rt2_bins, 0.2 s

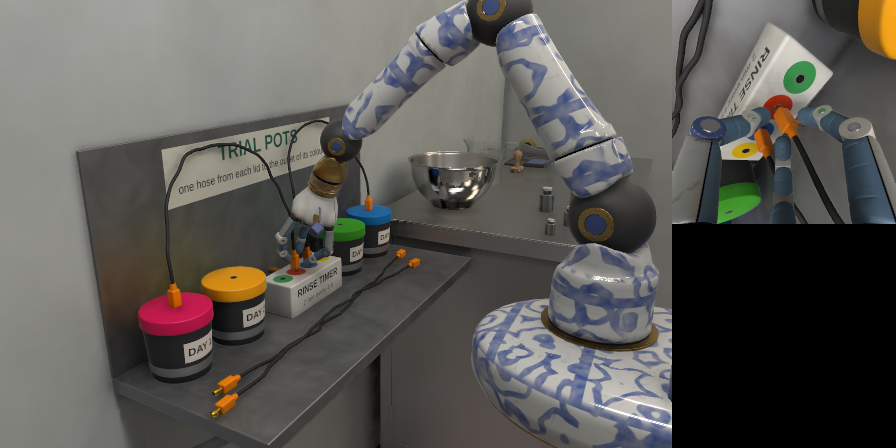R 603 -6 105, 41 -1 -91, 91 6 41, 30, tips 0 -24 147, 21 12 147, -19 10 146. Base. Camera 1 855 484, 49 -82 -29, -86 -51 -2

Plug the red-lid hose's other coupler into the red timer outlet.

0 129 128 134 129 151 127 191 128 128 128 127 127 128 127 129 128 128 128 128
